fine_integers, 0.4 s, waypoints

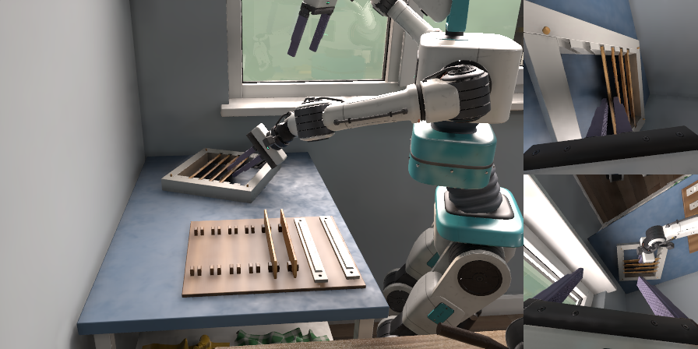R 481 -181 388, 33 -8 -94, 26 97 0, 128. L 654 -22 31, 77 -2 -64, 64 -1 77, 15. Base. Camera 153 1257 572, 28 -88 -38, -95 -31 0
48053,-18070,38802,3678,27744,-591,12800,65434,-2242,3112,17157,16829,7843,1485,0,0,0

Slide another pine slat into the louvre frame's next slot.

48022,-17986,38751,3678,27743,-590,12800,63853,-2224,4112,17153,16834,7828,1285,-19,1,4
